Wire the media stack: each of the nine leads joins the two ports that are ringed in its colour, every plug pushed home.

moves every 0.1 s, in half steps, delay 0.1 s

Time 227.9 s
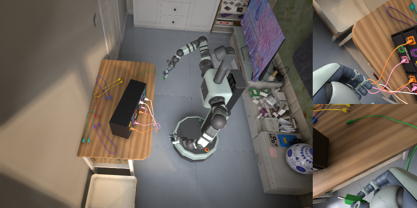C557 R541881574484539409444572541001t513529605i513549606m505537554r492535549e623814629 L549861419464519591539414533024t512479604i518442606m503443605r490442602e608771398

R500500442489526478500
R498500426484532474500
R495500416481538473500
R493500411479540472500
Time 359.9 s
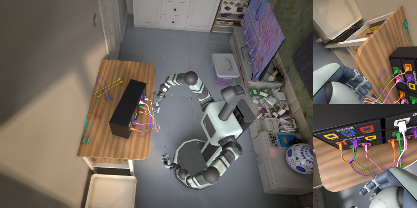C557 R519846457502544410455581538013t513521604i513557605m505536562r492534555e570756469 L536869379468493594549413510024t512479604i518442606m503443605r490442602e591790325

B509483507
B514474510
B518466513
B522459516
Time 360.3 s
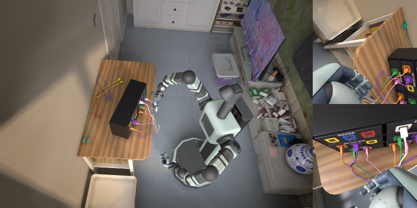C557 R512846460504544410454580537013t513521604i513557605m505536562r492534555e560756475 L531869383465493593548413511024t512479604i518442606m503443605r490442602e586790332

B525453519
B528448521
B530444522
B532441523
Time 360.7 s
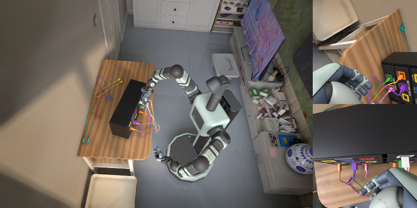C557 R493846469510544411452581534013t513521604i513557605m505536562r492534555e540756487 L516869394460493591548413514024t512479604i518442606m503443605r490442602e574790346

B532440524
B532441524
B531443523
B530446522
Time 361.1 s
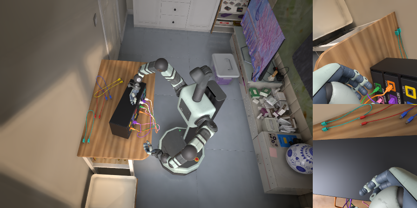C557 R471846478516544411450581531013t513521604i513557605m505536562r492534555e520756497 L499869404454493589546413517024t512479604i518442606m503443605r490442602e562790358

B527449520
B525454518
B521461515
B517468513
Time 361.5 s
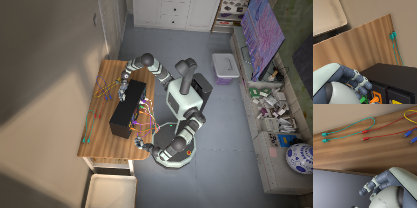C557 R447846486522544413448581528013t513521604i513557605m505536562r492534555e494756509 L481869414448493585545413520024t512479604i518442606m503443605r490442602e546790373

B512477510
B507485506
B503493502
hold
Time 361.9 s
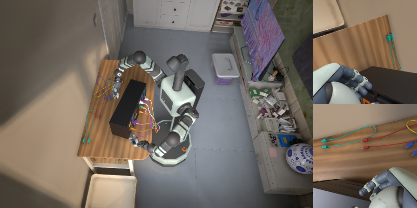C557 R439846488524544413447581526013t513521604i513557605m505536562r492534555e487756511 L474869417446493584545413521024t512479604i518442606m503443605r490442602e542790377

hold
hold
hold
hold
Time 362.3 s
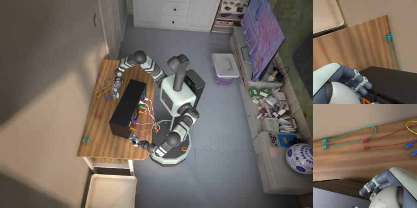C557 R440846488524544413447581526013t513521604i513557605m505536562r492534555e487756512 L475869417446493584545413521024t512479604i518442606m503443605r490442602e541790377

hold
hold
hold
hold
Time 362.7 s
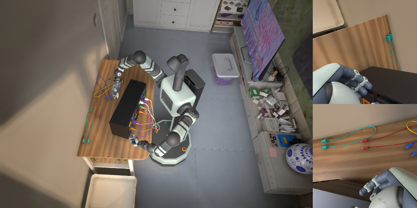C557 R439846488524544413447581526013t513521604i513557605m505536562r492534555e487756512 L474869417446493584545413521024t512479604i518442606m503443605r490442602e541790377

R491506505503498503500
R478514513505498509500
R461526521507496516500
R445536530509492521500
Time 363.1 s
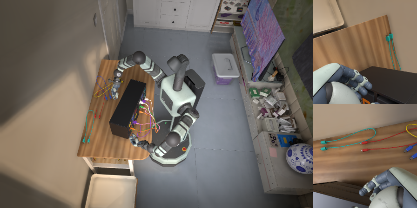C557 R437848489523546414445579527013t513521604i513557605m505536562r492534555e485757512 L474869417446493584545413521024t512479604i518442606m503443605r490442602e541790377

R430550534512490529500
R421560535514488534500
R422566529513488538500
R426574522510486541500
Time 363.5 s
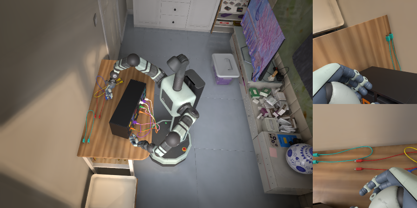C557 R419861497518559421426560529013t513521604i513557605m505536562r492534555e470769513 L474869417446493584545413521024t512479604i518442606m503443605r490442602e541790377

R435582512509484542500
R441588502506482543500e438592505
R449594488503480546500e440608504
R457596478499480545500
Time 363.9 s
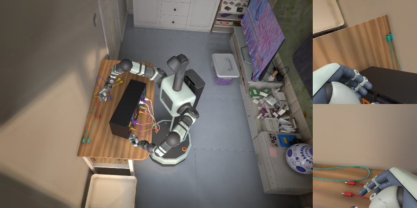C557 R405879498508567426408532520013t513521604i513557605m505536562r492534555e457788515 L474869417446493584545413521024t512479604i518442606m503443605r490442602e541790377

R469590476497484540500
R477576478495486535500
R486554481496490526500
R494532487498494516500
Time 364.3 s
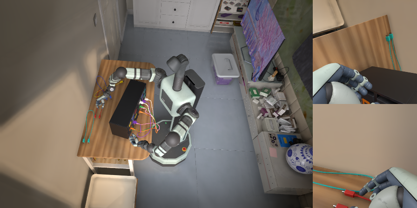C557 R397896494499567426401508509013t513521604i513557605m505536562r492534555e451806518 L474869417446493584545413521024t512479604i518442606m503443605r490442602e541790377

R501514492499496508500
hold
R502498501
hold
